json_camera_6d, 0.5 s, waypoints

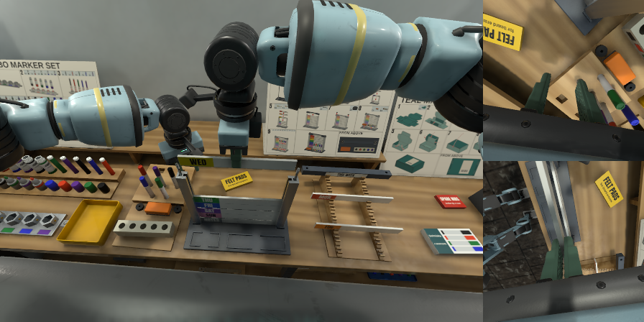R -11 -1 425, 0 67 74, 5 -74 67, 5. L -166 27 628, 0 67 74, -88 36 -32, 37. Base. Head 4 48. Camera 626, 0 -67 -74
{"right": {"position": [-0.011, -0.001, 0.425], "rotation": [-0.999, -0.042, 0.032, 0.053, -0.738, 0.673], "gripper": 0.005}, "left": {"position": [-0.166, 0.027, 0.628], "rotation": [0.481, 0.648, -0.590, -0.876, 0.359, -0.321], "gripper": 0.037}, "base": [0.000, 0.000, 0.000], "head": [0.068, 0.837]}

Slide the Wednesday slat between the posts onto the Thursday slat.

{"right": {"position": [-0.011, 0.018, 0.447], "rotation": [-0.999, -0.043, 0.031, 0.053, -0.739, 0.672], "gripper": 0.000}, "left": {"position": [-0.166, 0.027, 0.628], "rotation": [0.481, 0.648, -0.590, -0.877, 0.359, -0.321], "gripper": 0.037}, "base": [0.000, 0.000, 0.000], "head": [0.067, 0.837]}
